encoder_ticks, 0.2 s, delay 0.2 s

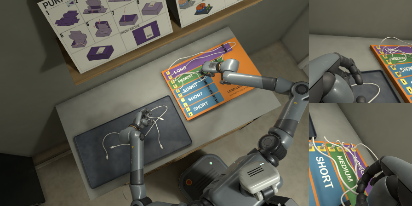R joints 49 90 -65 108 81 -30 13, 601 -346 99, 4 3 -100, 92 40 5, 0, tips 18 38 107, 24 50 109, 6 45 63, -14 43 56. L joints 37 49 -35 97 90 -55 34, 600 79 113, -36 -68 -64, -93 32 18, 9, tips 17 -28 107, 26 -65 109, 6 -44 75, -13 -40 67. Torso joints 649. Base. Camera 286 218 1508, 25 -14 -96, -63 -77 -5
2601,3070,1306,3281,2971,1702,2194,0,18,38,107,24,50,109,6,45,63,-14,43,56,2466,2603,1651,3153,3072,1424,2437,9,17,-28,107,26,-65,109,6,-44,75,-13,-40,67,649,0,0,2048

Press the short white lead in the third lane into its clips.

2315,3088,1471,3312,2548,1920,2576,0,19,45,105,24,43,105,6,45,63,-13,43,56,2466,2603,1651,3153,3071,1424,2438,9,17,-28,107,25,-65,109,6,-44,75,-13,-40,67,649,0,0,2048
